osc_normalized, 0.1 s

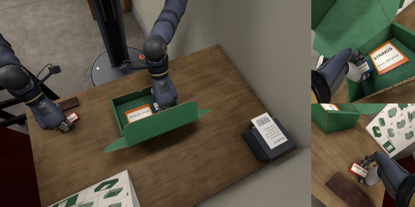R 551 -300 15, 0 0 -100, 95 33 0, 30, tips 15 21 124, 24 66 125, 7 67 125, -10 40 61, -21 40 55. L 619 49 52, 0 0 -100, -100 -3 0, 35, tips 15 -21 125, 24 -71 126, 6 -71 125, -10 -43 55, -22 -42 51. Base. Camera 829 -73 631, -35 18 -92, 35 94 5

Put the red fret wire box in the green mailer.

[0.000, 0.005, 0.011, 0.000, 0.000, 0.000, 0.68, 0.000, 0.000, 0.000, 0.000, 0.000, 0.000, 0.000, 0.000, 0.000, 0.000, 0.005, -0.008, -0.002, 0.005, -0.006, 0.005, 0.000, -0.049, 0.000, 0.005, 0.000, 0.58, 0.000, 0.000, 0.000, 0.000, 0.000, 0.000, 0.000, 0.000, 0.000, 0.000, 0.000, 0.000, 0.000, 0.000, 0.000, 0.000, 0.000, 0.000]
